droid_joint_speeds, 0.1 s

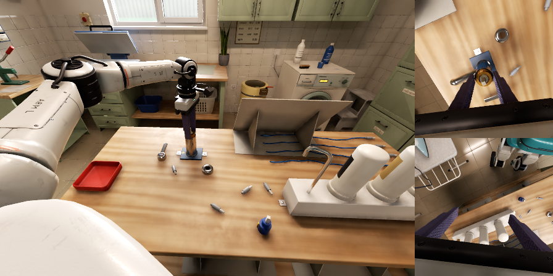R joints 154 33 -126 71 -43 112 -149, 418 -268 480, 0 0 -100, 0 100 0, 128. L joints 102 51 -109 66 -79 85 -59, 551 427 129, 0 0 -100, -95 -32 0, 47. Torso joints 389. Head 35 38. Camera 140 50 531, 64 45 -62, 58 -82 0

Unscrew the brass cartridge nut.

[0.00, 0.00, 0.00, -0.01, 0.00, 0.00, 0.00, 0.00, -0.07, -0.03, 0.10, -0.05, -0.05, 0.04, -1.97, 0.63, -0.001, 0.00, 0.00]
